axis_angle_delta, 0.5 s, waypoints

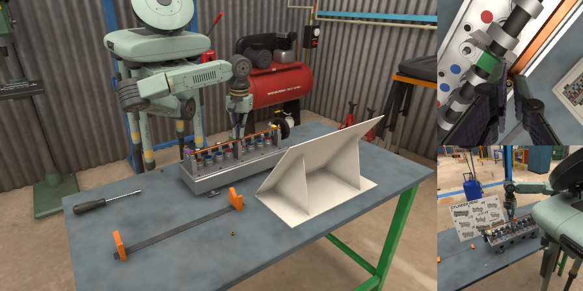R 564 86 185, 0 0 -100, 82 57 0, 6. Base. Camera 1372 -467 652, -77 44 -47, 51 86 -3

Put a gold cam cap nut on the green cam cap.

position: 0.1 0.0 -0.1; rotation: 0.02 -0.01 -1.00 21.3; gripper: 0.5
base: 0.0 0.0 0.0
